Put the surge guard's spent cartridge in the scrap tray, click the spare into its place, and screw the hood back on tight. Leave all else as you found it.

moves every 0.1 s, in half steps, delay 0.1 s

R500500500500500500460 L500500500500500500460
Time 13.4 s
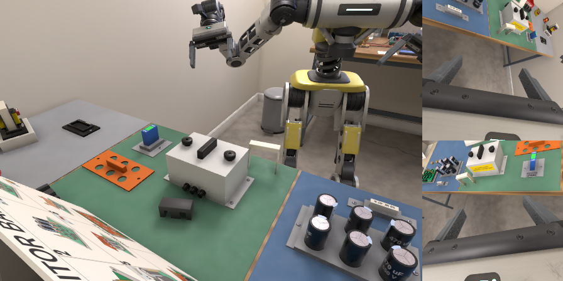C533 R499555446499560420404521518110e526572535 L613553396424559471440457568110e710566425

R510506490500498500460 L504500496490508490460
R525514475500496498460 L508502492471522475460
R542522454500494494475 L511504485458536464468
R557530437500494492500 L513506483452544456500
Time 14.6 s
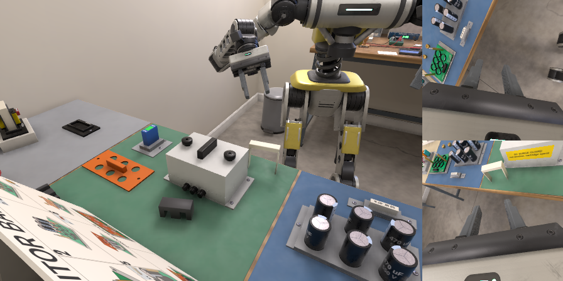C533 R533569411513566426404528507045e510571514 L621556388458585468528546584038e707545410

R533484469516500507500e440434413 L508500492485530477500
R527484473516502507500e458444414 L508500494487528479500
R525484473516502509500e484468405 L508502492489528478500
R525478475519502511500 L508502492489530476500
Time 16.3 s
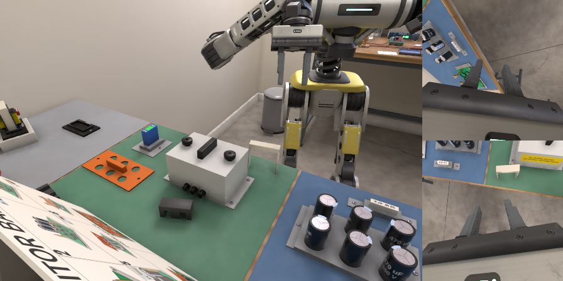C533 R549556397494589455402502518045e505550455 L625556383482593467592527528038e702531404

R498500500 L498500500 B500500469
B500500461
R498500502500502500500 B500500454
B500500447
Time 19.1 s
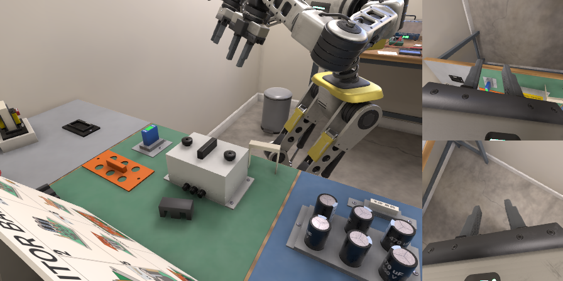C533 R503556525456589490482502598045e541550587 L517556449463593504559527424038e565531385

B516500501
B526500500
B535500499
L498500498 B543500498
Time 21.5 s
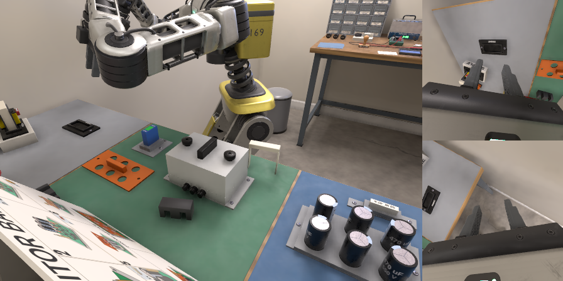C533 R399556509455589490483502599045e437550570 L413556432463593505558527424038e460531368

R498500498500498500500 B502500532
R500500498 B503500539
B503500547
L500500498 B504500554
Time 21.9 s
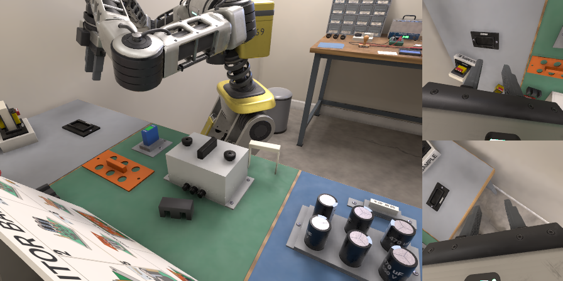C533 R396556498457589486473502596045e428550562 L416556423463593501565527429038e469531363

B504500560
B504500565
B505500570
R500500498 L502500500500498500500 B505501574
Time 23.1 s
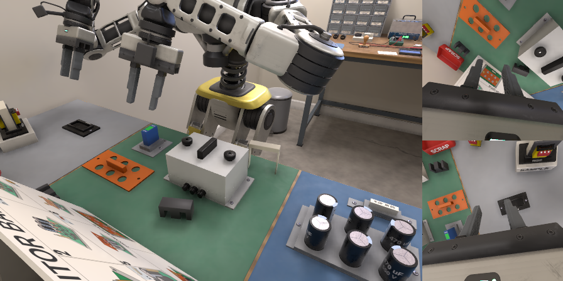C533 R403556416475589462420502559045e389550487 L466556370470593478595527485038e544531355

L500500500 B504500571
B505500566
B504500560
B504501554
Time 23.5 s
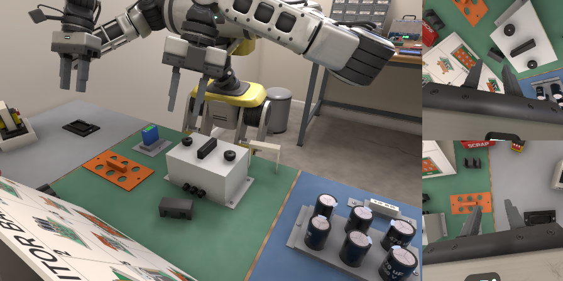C533 R417556392483589458409502540045e387550459 L488556361475593472596527506038e568531364

B503501547
L498500500 B503500540
R498500502 B502500532
B501500524
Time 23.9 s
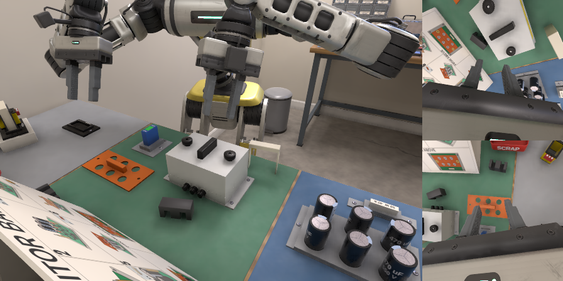C533 R429556378490589456404502526045e390550440 L504556358480593469594527521038e582531373

B501500515
R498500500 L498500500500502500500 B501500507
hold
hold
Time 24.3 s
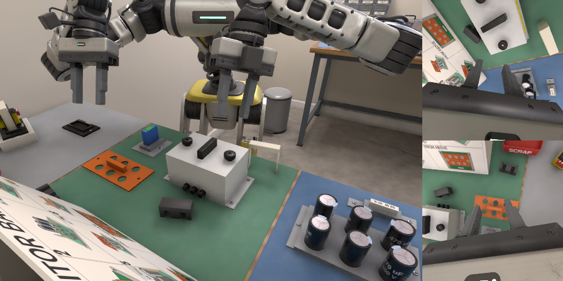C533 R434556374492589455402502521045e392550433 L510556357481593468593527525038e587531376

hold
hold
L498510500503524488500
L498520502509550476500
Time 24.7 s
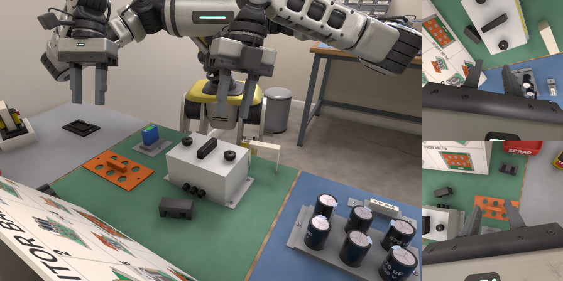C533 R433556374492589455402502521045e392550434 L509556357481593468593527525038e587531376

L496528502513566469500
L496530502515576469500e480486491
L496530504517580471500e480480491
L498528502519578475500e476486491
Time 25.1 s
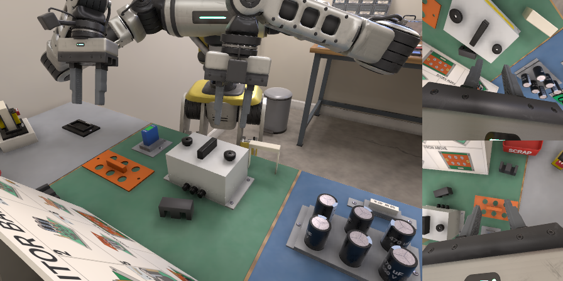C533 R433556374492589455402502521045e392550434 L508562358490598483598507481038e583529374

L498524502517564483500e478494493
L498518502514548489500e484484495
L498510500508530494500e490484496
L500504500504514498500e494494498
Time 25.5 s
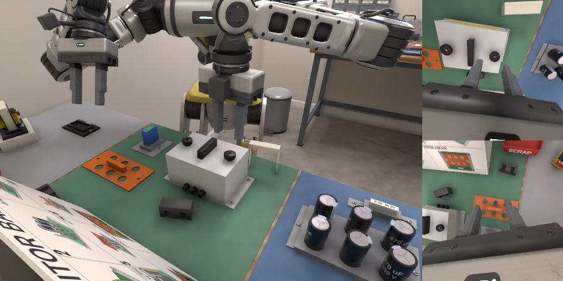C533 R433556374492589455402502521045e392550434 L508567358499600499578500437038e578526373

hold
L500500500500502500500
hold
hold
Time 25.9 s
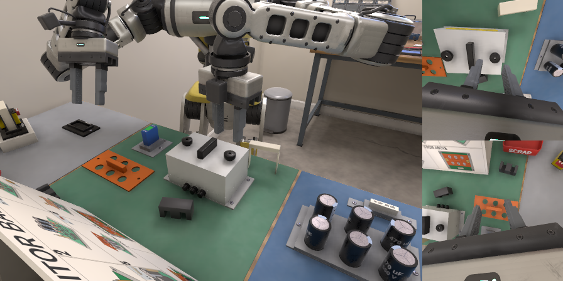C533 R433556374492589455402502521045e392550434 L508567358500600501573500432038e577525373

L502512498500510500500
L504524498500520500500
L504532496500526500500
L504532496498528500496
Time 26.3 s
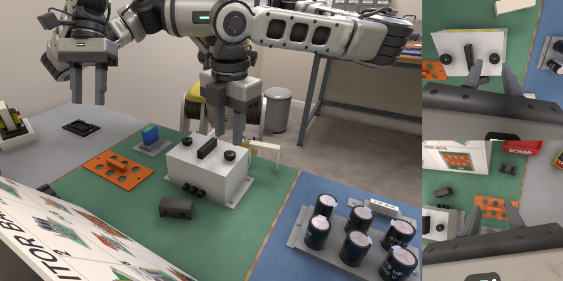C533 R433556374492589455402502521045e392550434 L508570358500600500568500427038e578527373

L504534498498528500500
L502534500500528500500
L502530498500526500500
L500524498500520500500
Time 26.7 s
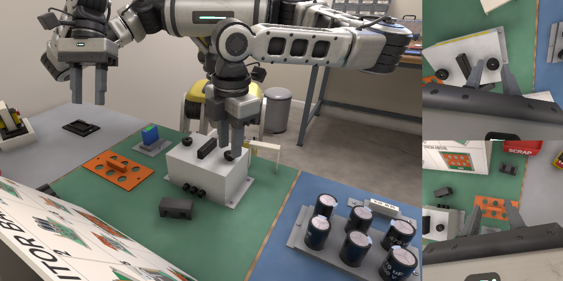C533 R433556374492589455402502521045e392550434 L509577357500600500551500414034e579530373

L500512500500510500500
hold
L500500500
L500500500500500500466
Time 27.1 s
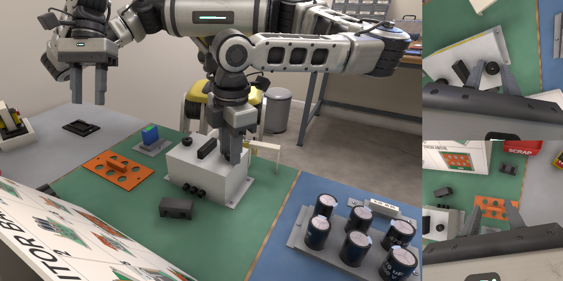C533 R433556374492589455402502521045e392550434 L509580357500600500542500409034e579531373

hold
hold
hold
L500500500500492500500
L500500500500454500500
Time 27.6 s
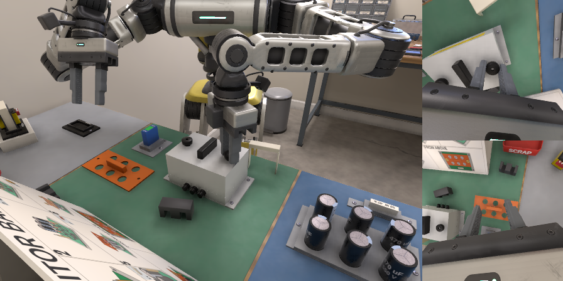C533 R433556374492589455402502521045e392550434 L509581357500600500542500409025e579531373

L500500500500412500500
L500500500500392500500
L500500500500390500500
L500500500500390500500
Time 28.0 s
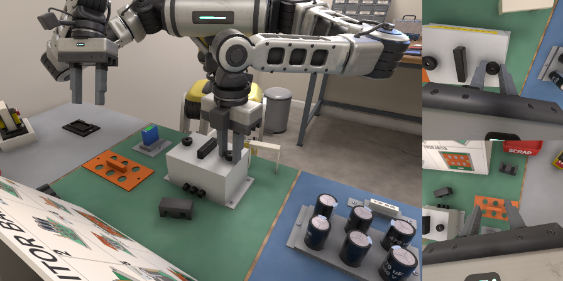C533 R433556374492589455402502521045e392550434 L509580357500600500583500445025e579532373

L500500500500388500500
L500500500500388500500
L500500500500388500500
L500500500500390500500
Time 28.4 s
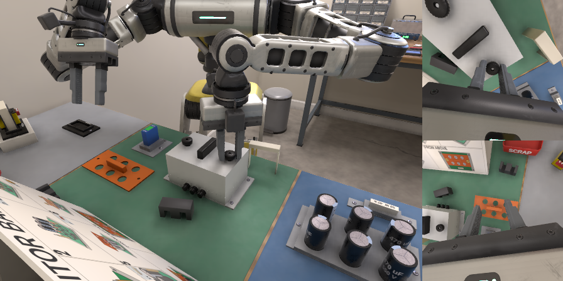C533 R433556374492589455402502521045e392550434 L509580357500600500597500525025e579534374

L500500500500390500500
L500500500500388500500
L500500500500388500500
L500500500500390500500
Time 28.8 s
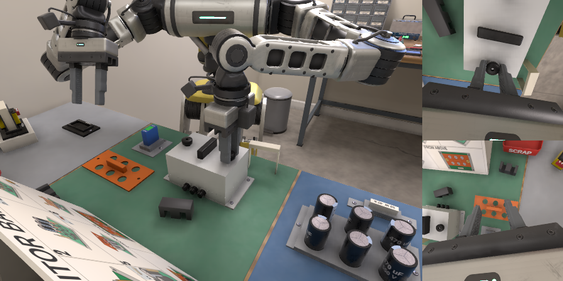C533 R433556374492589455402502521045e392550434 L509580357500600500547500588025e578535374

L500500500500390500500
L500500500500388500500
L500500500500388500500
L500500500500388500500
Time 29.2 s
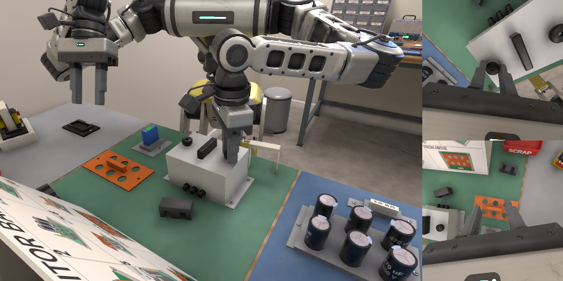C533 R433556374492589455402502521045e392550434 L509580357500600500466500594025e578537374

L500500500500390500500
L500500500500390500500
L500500500500388500500e500498500
L500500500500388500500e506482498
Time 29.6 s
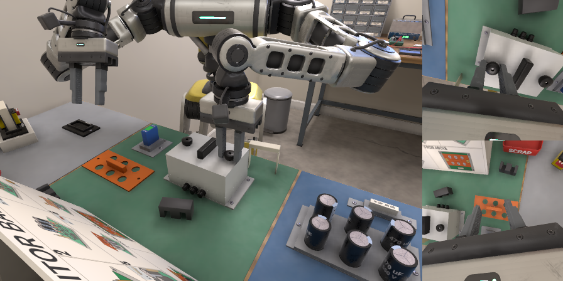C533 R433556374492589455402502521045e392550434 L509580357500600500408500538025e578539374

L500500500500390500500
L500500500500390500500
L500500500500388500500
L500500500500388500500
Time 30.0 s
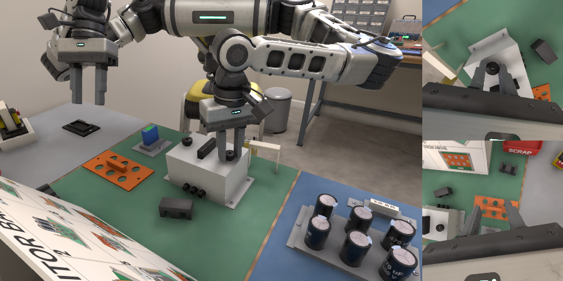C533 R433556374492589455402502521045e392550434 L509580357500600500410500457025e578538374

L500500500500390500500
L500500500500390500500
L500500500500396500500
L500500500500434500500
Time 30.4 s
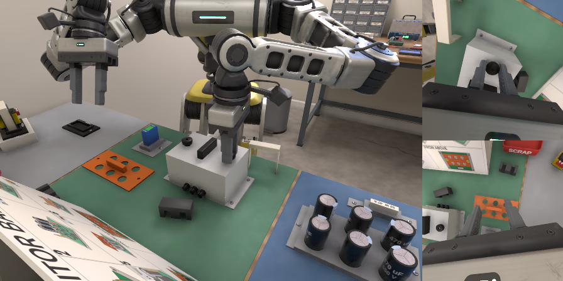C533 R433556374492589455402502521045e392550434 L509580357500600500471500404025e577540375

hold
hold
L500500500500500500500
L500500500500508500510
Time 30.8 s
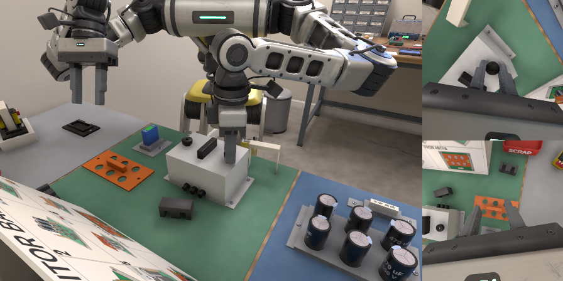C533 R433556374492589455402502521045e392550434 L509580357500600500500500400025e577541375

L500500500500546500508
L500500500500588500500
L500500500500606500500
L500500500500610500500
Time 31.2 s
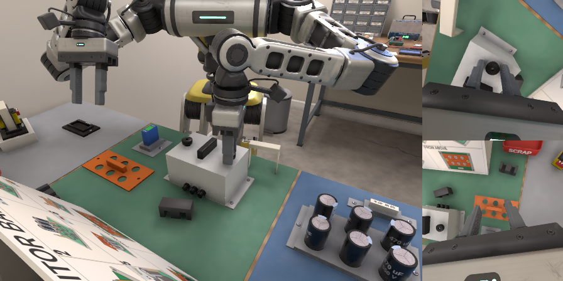C533 R433556374492589455402502521045e392550434 L509580357500600500467500406033e577540375

L500500500500612500500
L500500500500612500500
L500500500500610500500
L500500500500610500500
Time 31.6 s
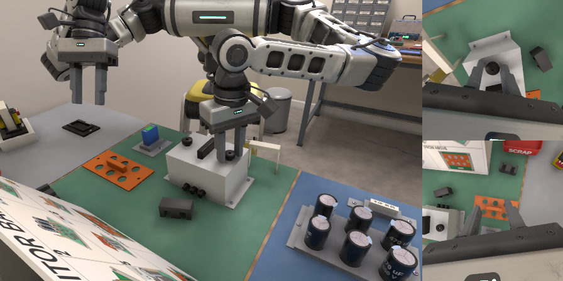C533 R433556374492589455402502521045e392550434 L509580357500600500408500461033e578538374

L500500500500610500500
L500500500500612500500
L502500500500612500500
L502500500500610500500
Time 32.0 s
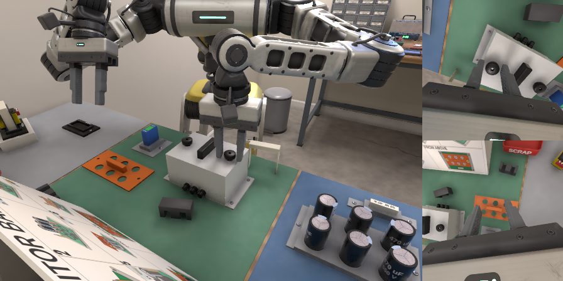C533 R433556374492589455402502521045e392550434 L509580357500600500409500542033e578536374

L500500500500610500500
L500500500500612500500
L500500500500612500500
L500498500500610500500
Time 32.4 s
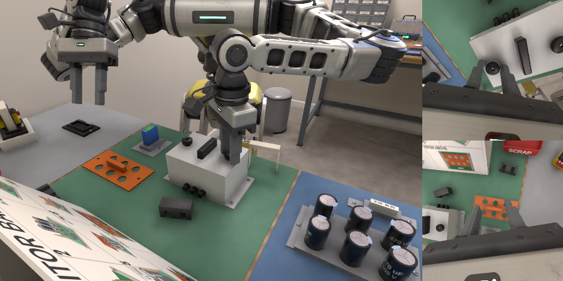C533 R433556374492589455402502521045e392550434 L509580357500600500471500596033e579534374

L500498500500610500500
L500500500500610500500
L500502500500612500500
L500500500500612500500
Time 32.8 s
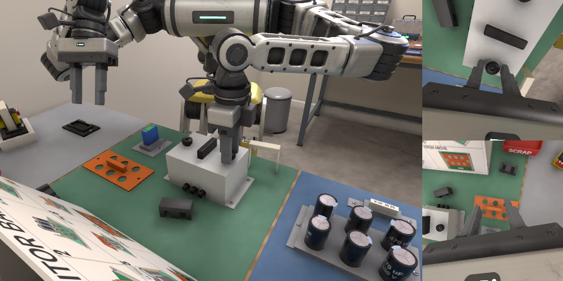C533 R433556374492589455402502521045e392550434 L509580357500600500551500586033e579533374

L500500500500610500500
L500500500500610500500
L500500500500612500500
L500500500500612498500
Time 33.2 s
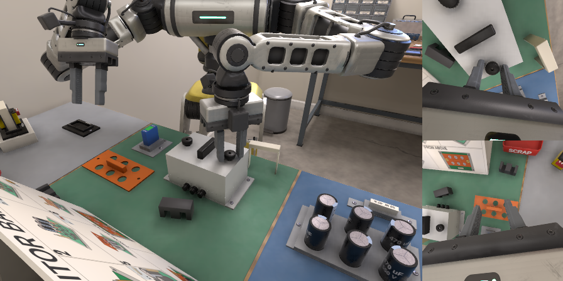C533 R433556374492589455402502521045e392550434 L509580357500600500598500520033e579532374

L500500500500610498500
L498500500500610500500
L500500500500610500500
L500500500500596500467
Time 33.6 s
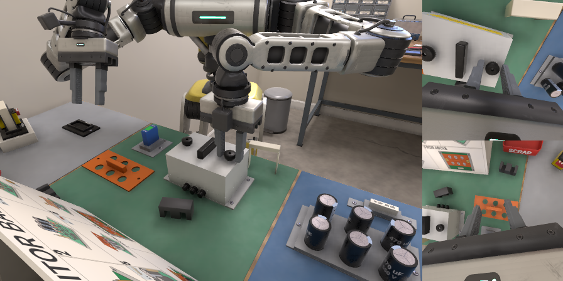C533 R433556374492589455402502521045e392550434 L509580357500600500581500441033e579531373

L500500500500520500500
L500500500500436500500
L500500500500396500500
L500500500500388500500
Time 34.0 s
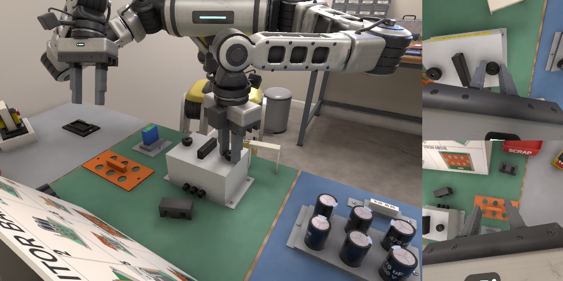C533 R433556374492589455402502521045e392550434 L509580357500600500570500428025e579530373

L500500500500388500500
L500500500500388500500e502496500
L500500500500390500500
L500500500500390500500
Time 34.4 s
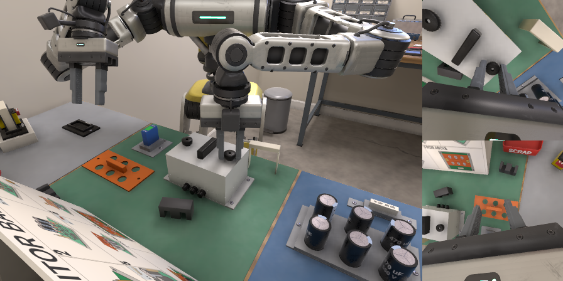C533 R433556374492589455402502521045e392550434 L509580357500600500600500504025e579531373

L500500500500388500500
L500500500500388500500
L502500500500390500500
L502500500500390500500
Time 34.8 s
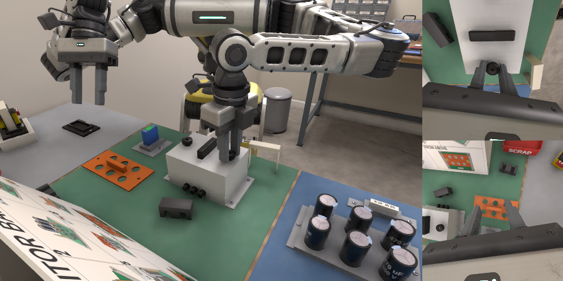C533 R433556374492589455402502521045e392550434 L509580357500600500564500577025e579532373

L502500500500388500500
L502500500498388500500
L502500500498388500500
L502500500498388500500
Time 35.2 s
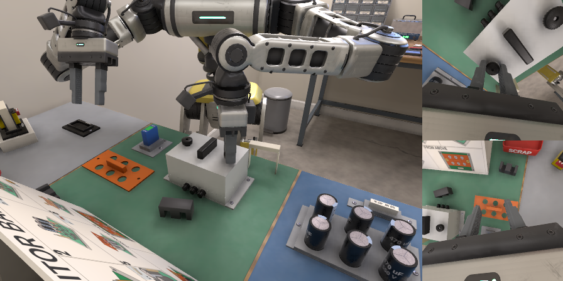C533 R433556374492589455402502521045e392550434 L509580357500600500486500599025e579533374

L502500500498390500500
L502500500498390500500
L502500500498388500500
L502500500500388500500
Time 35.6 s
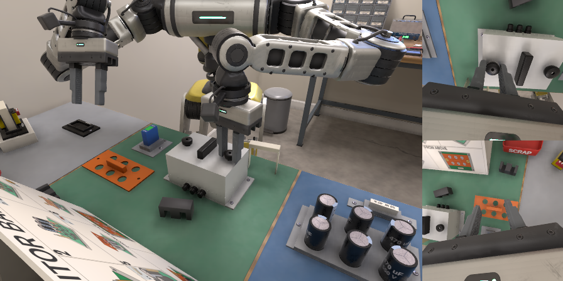C533 R433556374492589455402502521045e392550434 L509580357500600500417500556025e579535374

L500500500500390500500
L500500500500390500500
L500500500500388500500
L500500500500388500500
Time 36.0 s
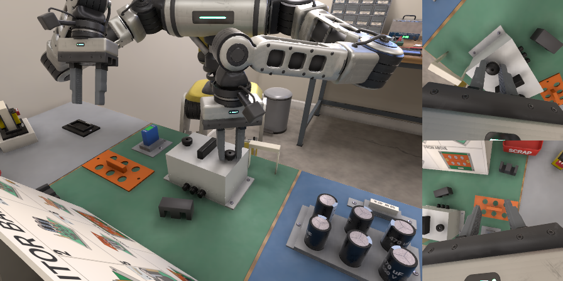C533 R433556374492589455402502521045e392550434 L509580357500600500403500477025e578537374

L500500500500390500500
L500500500500390500500
L500500500500388500500
L500500500500396500500
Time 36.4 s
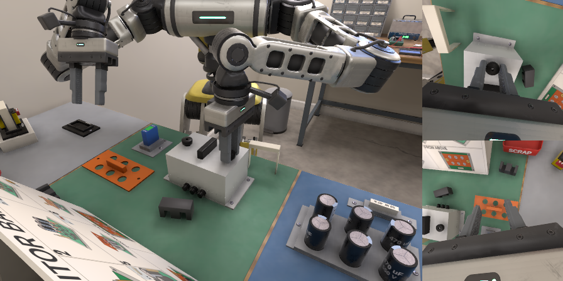C533 R433556374492589455402502521045e392550434 L509580357500600500452500412025e578539375

L500500500500436500500
L500500500500476500500
hold
hold
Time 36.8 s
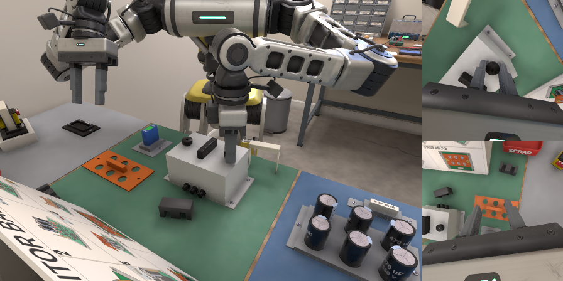C533 R433556374492589455402502521045e392550434 L509580357500600500500500400025e577541375

L500500500500548500510
L500500500500594500508
L500500500500610500500
L500500500500610500500
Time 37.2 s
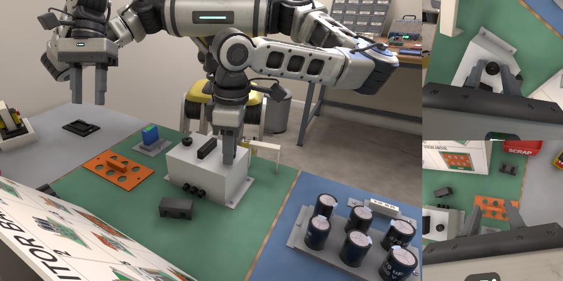C533 R433556374492589455402502521045e392550434 L509580357500600500467500406033e578540375

L500500500500610500500
L500500500500612500500
L500498500500612500500
L500500500500610500500
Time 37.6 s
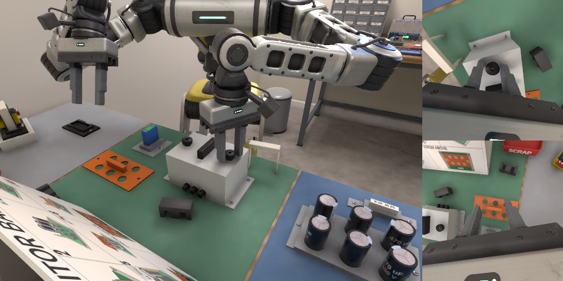C533 R433556374492589455402502521045e392550434 L509580357500600500408500461033e578538374

L500500500500610500500
L500500500500610500500
L500500500500612500500
L500500500500612500500
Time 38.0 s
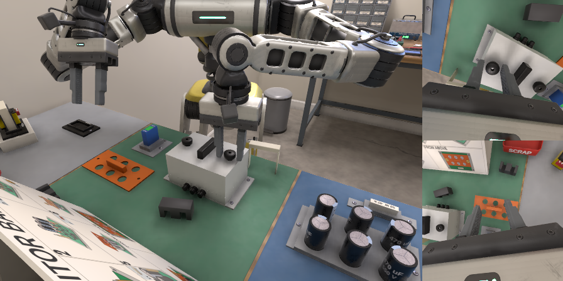C533 R433556374492589455402502521045e392550434 L509580357500600500409500542033e578536374

L500500500500610500500
L500500500500610500500
L500500500500612500500
L500500500500612500500
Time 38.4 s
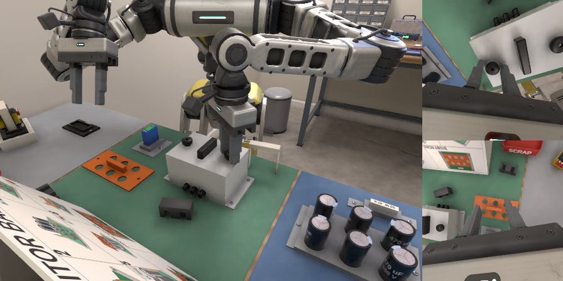C533 R433556374492589455402502521045e392550434 L509580357500600500470500596033e579534374

L500500500500610500500
L502500500500610500500
L502500500500610500500
L500500500500612500500
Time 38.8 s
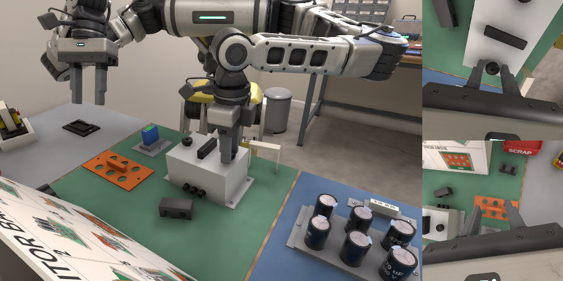C533 R433556374492589455402502521045e392550434 L509580357500600500551500586033e579533374

L498500500500612500500
L498500500500610500500
L500500500500610500500
L502500500500612500500
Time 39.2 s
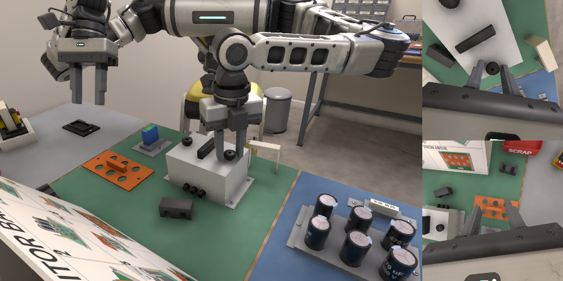C533 R433556374492589455402502521045e392550434 L509580357500600500598500520033e579532373

L500500500500612498500
L500500500500610498500
L500500500500610500500
L500500500500596500467
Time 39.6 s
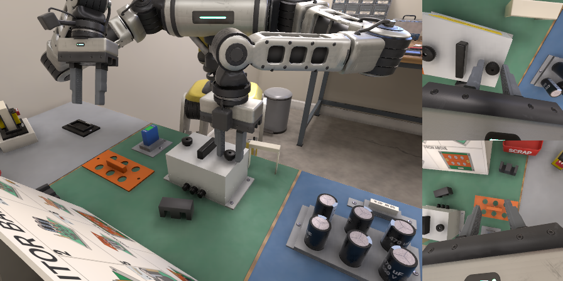C533 R433556374492589455402502521045e392550434 L509580357500600500580499441033e579530373

L500500500500518500500
L500500498500436500500
L500500498500396500500
L500500498500388500500e500500500
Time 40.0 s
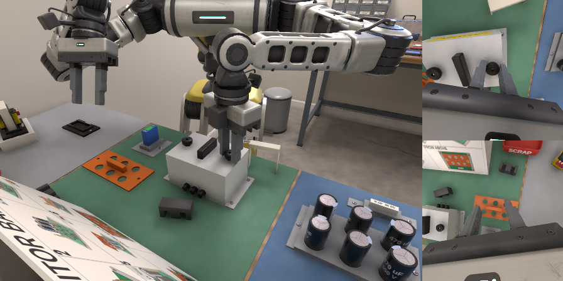C533 R433556374492589455402502521045e392550434 L509580357500600500570500428024e579530373

L500500498500388500500
L500500498500388500500
L500500498500388500500
L500500498500388500500
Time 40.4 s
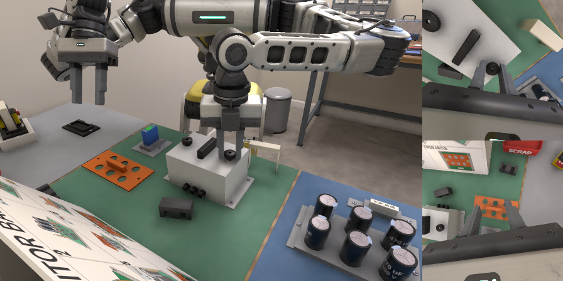C533 R433556374492589455402502521045e392550434 L509580357500600500600500504024e579531373

L502500498500388500500
L502500498500390500500
L502500498500390500500
L502500498500388500500
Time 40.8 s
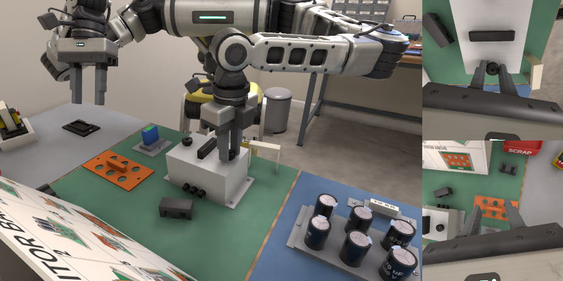C533 R433556374492589455402502521045e392550434 L509580357500600500564500576024e579532373

L502500500498388500500
L502500500498388500500
L502500500500388500500
L502500500500390500500
